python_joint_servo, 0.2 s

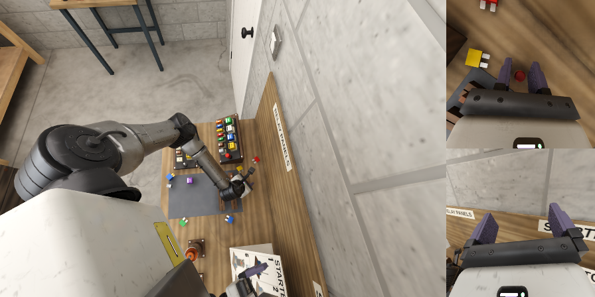R joints -59 -1 -19 135 12 39 138, 196 -156 393, 92 -11 38, -19 -97 17, 94. L joints 31 27 -98 87 -14 -63 -75, 384 116 24, 64 2 -76, 3 -100 0, 32. Torso joints 586. Base. Head 56 69. Camera 191 46 906, 20 30 -93, 83 -56 0
right.servo_j([-1.030, -0.024, -0.338, 2.357, 0.215, 0.682, 2.408])
right.gripper.move(0.094)
left.servo_j([0.540, 0.471, -1.713, 1.519, -0.247, -1.104, -1.301])
left.gripper.move(0.032)
torso.move(0.586)
base.move(0.000, 0.000, 0.000)
head.move(0.982, 1.200)

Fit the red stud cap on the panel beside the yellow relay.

left.servo_j([0.539, 0.469, -1.713, 1.519, -0.248, -1.106, -1.301])
left.gripper.move(0.013)
head.move(0.980, 1.200)
